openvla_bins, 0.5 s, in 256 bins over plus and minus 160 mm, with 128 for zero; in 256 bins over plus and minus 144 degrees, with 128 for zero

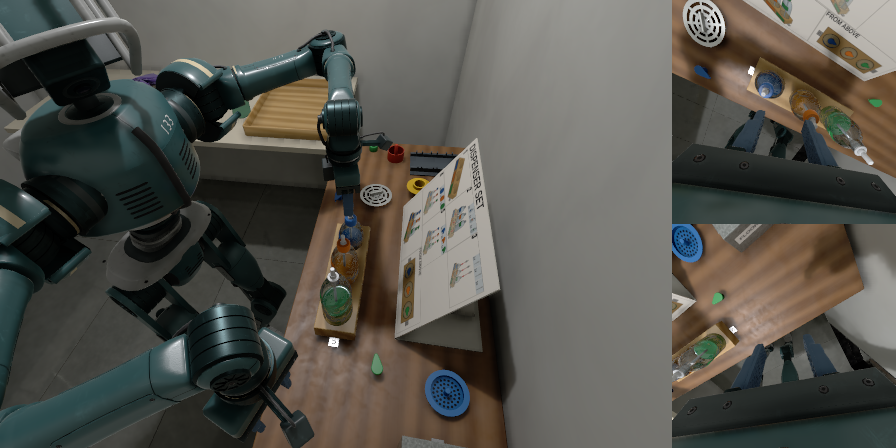R -92 249 479, 6 65 76, -49 68 -54, 52. L 24 -52 760, 6 65 76, 9 75 -65, 52. Base. Camera 1624, -5 -65 -76

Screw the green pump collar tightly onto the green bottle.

128 128 128 128 128 128 121 150 54 200 125 101 96 121 128 128 128
